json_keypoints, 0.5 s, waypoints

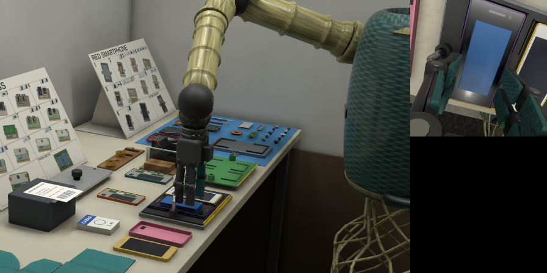R 578 314 861, 1 0 -100, -22 -98 0, 54. Base. Camera 372 1862 1494, 11 -95 -30, -99 -13 7
{"arm": {"points": [577.2, 314.3, 981.1, 585.9, 350.3, 861.1, 569.7, 278.0, 861.1]}, "base": [0.0, 0.0, 0.000]}

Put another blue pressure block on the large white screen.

{"arm": {"points": [598.8, 232.9, 1022.2, 606.4, 272.1, 902.1, 590.4, 193.3, 902.3]}, "base": [0.1, 0.0, 0.000]}
